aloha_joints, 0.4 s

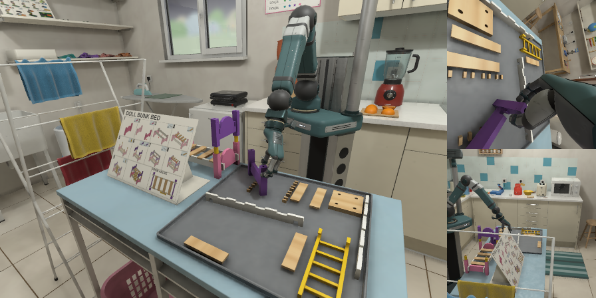R joints -39 29 114 6 -44, 482 327 101, 29 -30 -91, 28 94 -21, 28, tips 15 25 124, 21 68 125, 4 66 125. Torso joints 637. Base. Camera 850 930 462, -32 -87 -37, -93 36 -4
[-0.682, 0.508, 1.982, 0.106, -0.759, 0.29, 0.015, 0.025, 0.124, 0.021, 0.068, 0.125, 0.004, 0.066, 0.125, 0.637, 0.000, 0.000, 0.000]

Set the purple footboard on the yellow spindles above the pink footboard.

[-0.682, 0.508, 1.981, 0.107, -0.759, 0.18, 0.015, 0.031, 0.124, 0.021, 0.062, 0.125, 0.004, 0.064, 0.126, 0.637, 0.000, 0.000, 0.000]
